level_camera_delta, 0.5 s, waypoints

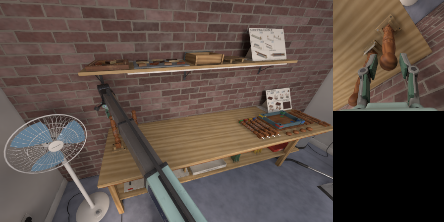R -429 534 815, 0 100 0, -91 0 41, 45. Base. Camera 872, 0 51 86, 100 0 0

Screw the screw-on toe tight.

R500500500500409500501 B500500500
